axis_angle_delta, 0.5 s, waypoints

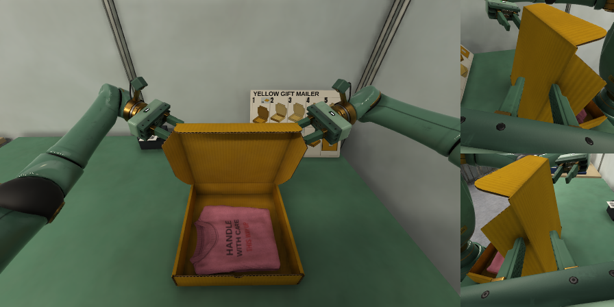R 571 -163 277, -25 91 -32, 93 31 18, 38. L 580 125 278, -30 -90 -32, -92 37 -17, 39. Base. Head 0 38. Camera 178 0 527, 79 0 -61, 0 -100 0

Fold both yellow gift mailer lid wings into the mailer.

right position: -2.8 0.4 -0.9; rotation: 0.00 -1.00 0.03 7.9; gripper: 3.8
left position: -2.9 -0.3 -0.9; rotation: -0.05 -1.00 0.06 7.9; gripper: 3.8
base: 0.0 0.0 0.0
